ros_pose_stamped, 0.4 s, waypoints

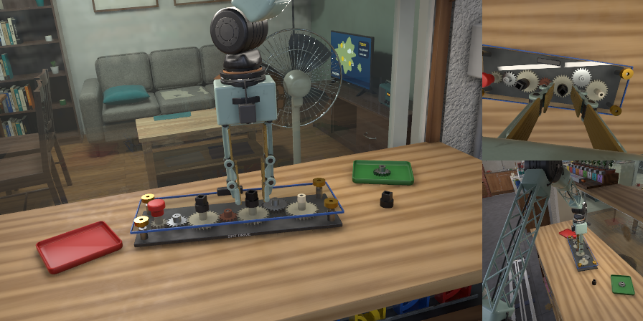R 630 565 80, 0 0 -100, -19 -98 0, 48. Base. Camera -227 786 495, 91 -22 -36, -26 -96 -7
pose: {position: {x: 0.6301, y: 0.5649, z: 0.0796}, orientation: {x: 0.996, y: -0.095, z: -0.001, w: 0.001}}
gripper: {position: 0.0477}
base: {forward: 0.0000, left: 0.0000, turn_left: 0.000}

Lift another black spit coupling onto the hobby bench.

pose: {position: {x: 0.6301, y: 0.5649, z: 0.0717}, orientation: {x: 0.996, y: -0.095, z: 0.000, w: 0.000}}
base: {forward: -0.0001, left: 0.0001, turn_left: 0.000}
